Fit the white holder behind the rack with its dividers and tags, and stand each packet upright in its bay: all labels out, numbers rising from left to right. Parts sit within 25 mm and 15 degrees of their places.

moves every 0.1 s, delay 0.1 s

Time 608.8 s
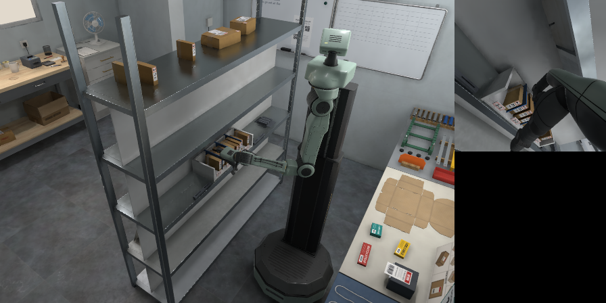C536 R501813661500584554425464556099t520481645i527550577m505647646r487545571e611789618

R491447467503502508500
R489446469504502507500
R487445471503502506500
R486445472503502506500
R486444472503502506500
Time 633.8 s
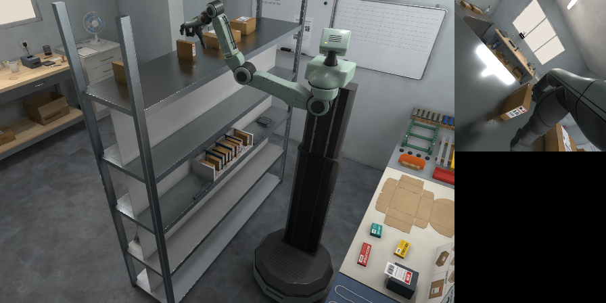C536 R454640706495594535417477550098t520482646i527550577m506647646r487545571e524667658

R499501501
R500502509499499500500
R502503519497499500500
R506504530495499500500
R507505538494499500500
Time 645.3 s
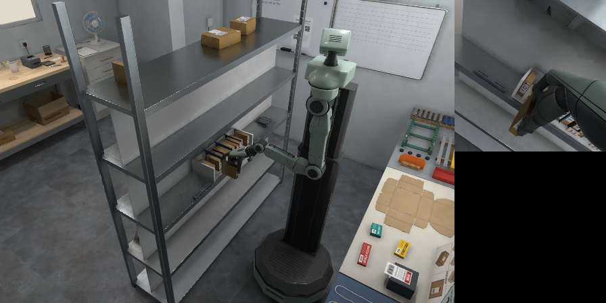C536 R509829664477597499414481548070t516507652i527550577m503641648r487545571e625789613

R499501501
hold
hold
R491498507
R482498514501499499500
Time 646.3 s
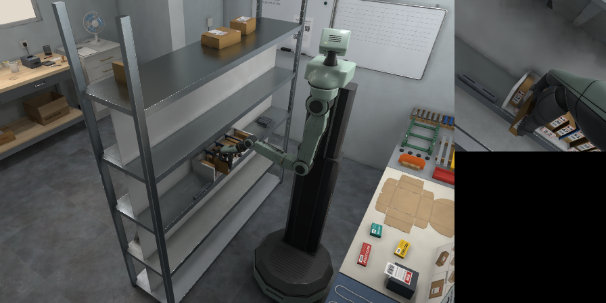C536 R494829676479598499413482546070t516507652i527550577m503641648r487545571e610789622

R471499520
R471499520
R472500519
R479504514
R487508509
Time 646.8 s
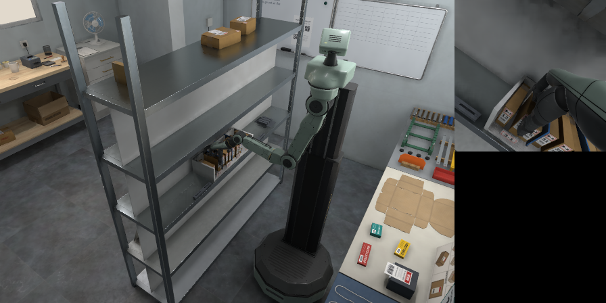C536 R478829686479598498413482546069t516507652i527550577m503641648r487545571e593786632

R495514503
R500517500
R501516499
R500512500
R500506500
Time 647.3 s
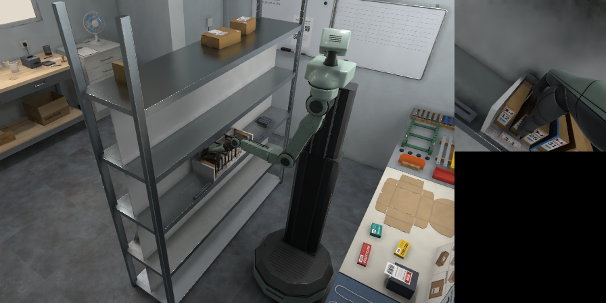C536 R476837688479598499413482546069t516507652i527550577m503641648r487545571e590785634

hold
hold
Rt506491499m500505499
Rt506484497m500506498
Rt506484496m500507497
R500500500t504491498m500504498
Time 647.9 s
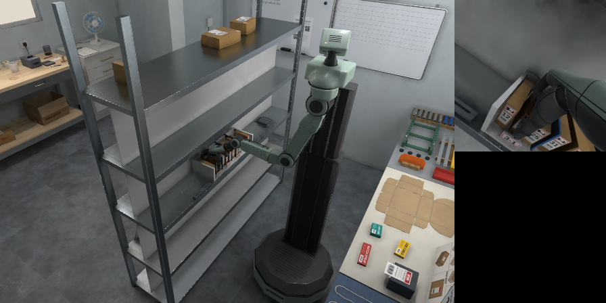C536 R476838688479598499413482546083t521496650i527550577m503646647r487545571e590785634

Rt501495499m501500500
Rt499498500m502498501
Rt497496499
Rt498494498m501500500
Rt498494498
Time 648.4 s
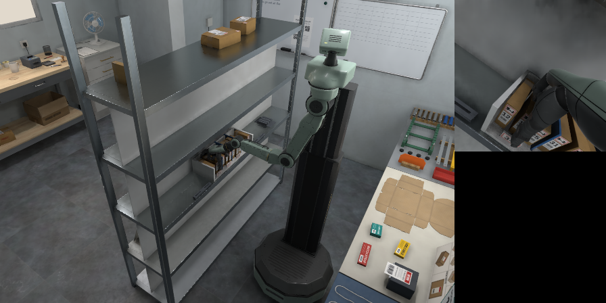C536 R476838688478598499413481546092t521487648i527550577m505646646r487545571e590785634

Rt499495498
hold
Rt500498499
R501499501
R504491507
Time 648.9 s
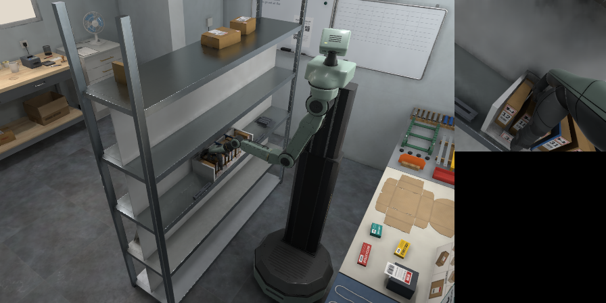C536 R476838688478598499413481546098t520481645i527550577m505646646r487545571e590785634

R508482514t500501500
R511474520
R513472521501500500500t500501501
R510478515504503500500t500501501
R508486506507506501500t500500501
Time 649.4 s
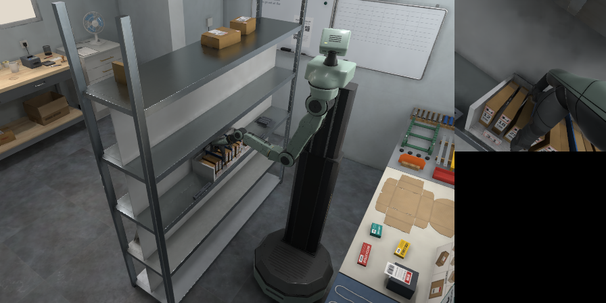C536 R481826697478598501414480547098t520482646i527550577m505647646r487545571e591785636

R510487495510509502500t500498499
R515485487513511502500
R521479479515512502500
R529471470514512502500
R534465463512511502500t500501501
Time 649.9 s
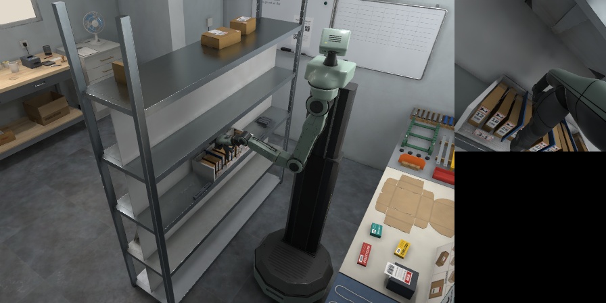C536 R490816692477594526425466556099t520480645i527550577m505647646r487545571e602788626

R535464461509509502500
R534464462506507502500t500501500
R533463463503507501500
R531461463501507501500
R528458465499507501500t500501501
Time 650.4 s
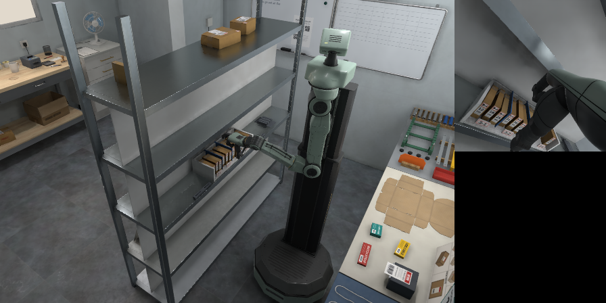C536 R509795672478588541436455562098t520481645i527550577m505647646r487545571e621789617

R523454469496508502500
R514449476494510504500t500501500
R504447486493511504500t500499500
R493450497493510503500
R487453503495509503500
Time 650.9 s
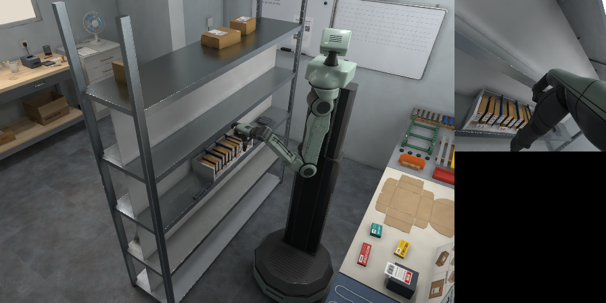C536 R517768659477590538452456576098t520481645i527550577m505647646r487545571e614790619

R485451506499508503500
R484446507502507502500t500499500
R486442506507505501500
R489440503511504499500
R493439501515502498500
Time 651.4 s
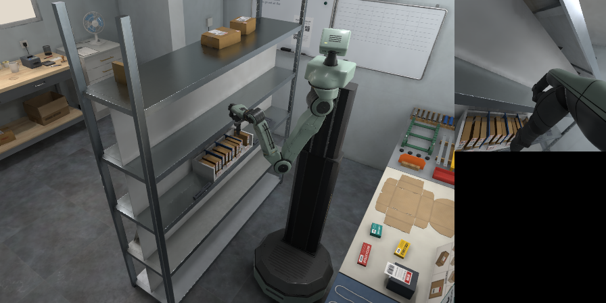C536 R509739663479587544463451579099t520480645i527550577m505647646r487545571e578782617

R495439500517501498500
R496440500517500497500
R496440500518499497500
R494441501518497496500
R493441502517496495500
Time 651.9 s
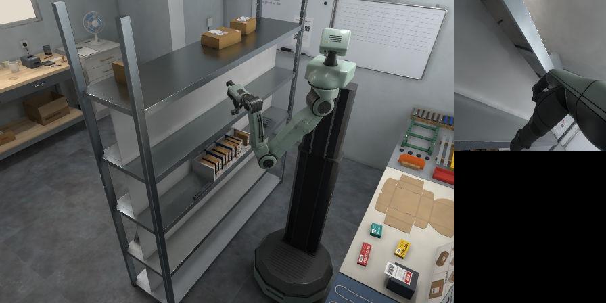C536 R507704664483570569460431561099t520480645i527550577m505647646r487545571e555769611

R491441506515496495500
R488441509513495496500
R483443512509493495500
R480446516505492495500
R477451520501492495500
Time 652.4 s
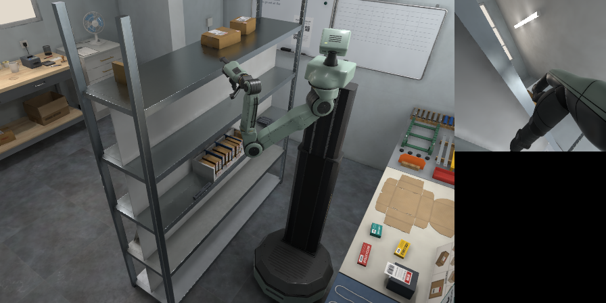C536 R500671669482556581448425541099t520480645i527550577m505647646r487545571e535749611

R473458523496491495500
R470462525493491495500
R468465528489490496500
R465468530486490496500
R466474531485491496500
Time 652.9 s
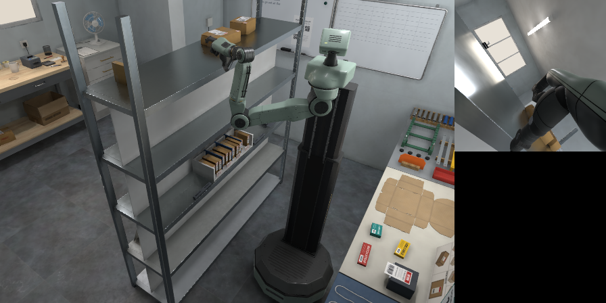C536 R483650682477568570434436540099t520480645i527550577m505647646r487545571e519718630

R467479530485491496500
R468482528485492497500
R471485525486493497500
R474489522487493498500
R475490522487494499500
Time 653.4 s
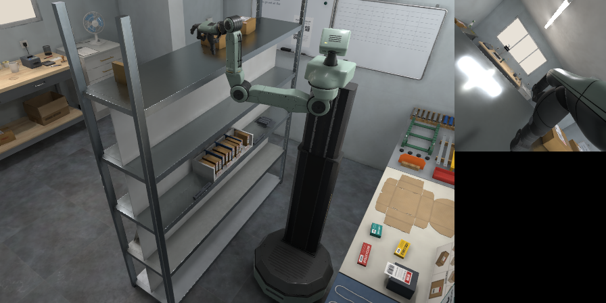C536 R466640696477586545424455546099t520480645i527550577m505647646r487545571e519689652

R476491521487495499500
R478494519489495499500
R479496518490496499500
R480496517491497499500
R481497515492497500500
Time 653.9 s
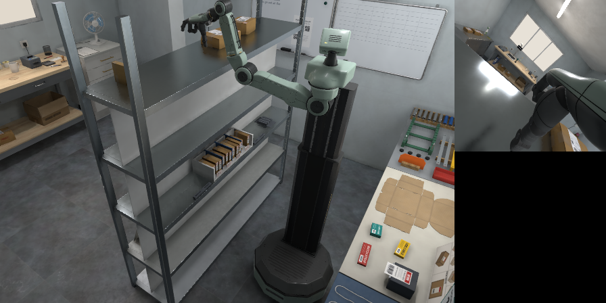C536 R454635706479595524418470548099t520480645i527550577m505647646r487545571e526669664

R481498514492497500500
R486500511494498500500
R494501505
hold
hold
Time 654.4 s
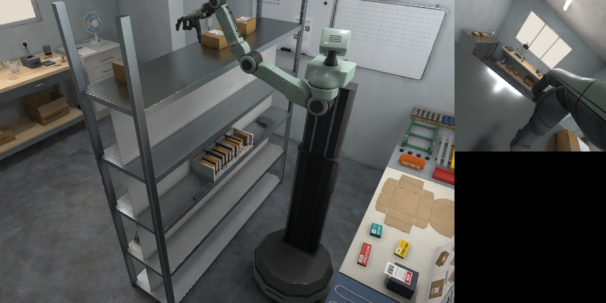C536 R448634710480597514416476548099t520480645i527550577m505647646r487545571e532655667

hold
hold
hold
R501501501
hold
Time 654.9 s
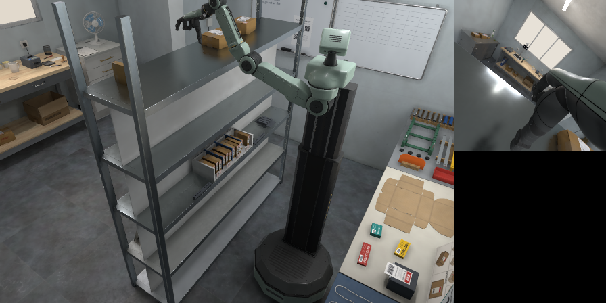C536 R448634710479597514416475548099t520480645i527550577m505647646r487545571e531656667

hold
hold
B502500500
B508500500
B516500500
B524500500
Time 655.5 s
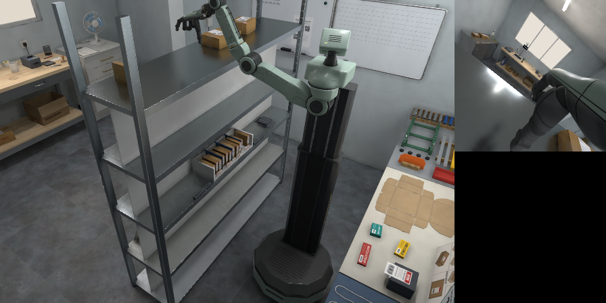C536 R448635710479597514416475548099t520480645i527550577m505647646r487545571e530656666

B532500500
B540500501
B546500501
B551500500
B555500500
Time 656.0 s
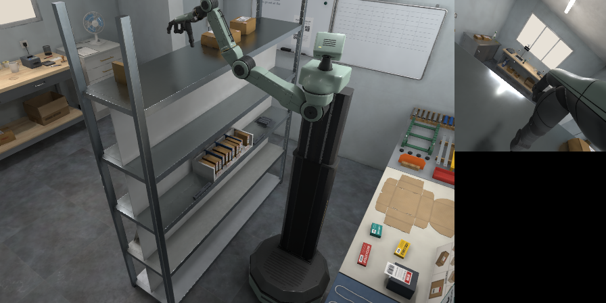C536 R436635694479597514416475548099t520480645i527550577m505647646r487545571e520656650

B558500500
B560500500
B561500499
B561500499
B560500500
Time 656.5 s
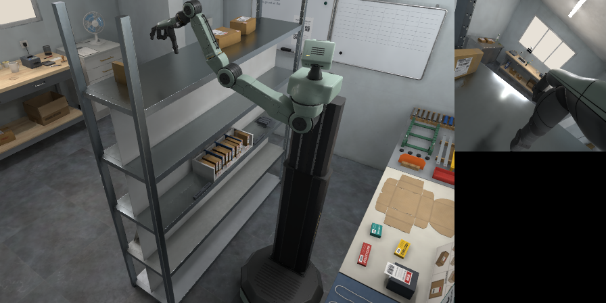C536 R418635667479597514416475548099t520480645i527550577m505647646r487545571e502656624

B557500500
B552500500
B547500500
B542500500
B535500500
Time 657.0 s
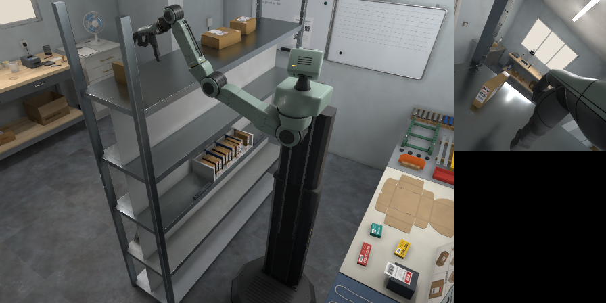C536 R401635642480597515416475548099t520480645i527550577m505647646r487545571e485656599

B527500500
B519500500
B511500500
hold
hold
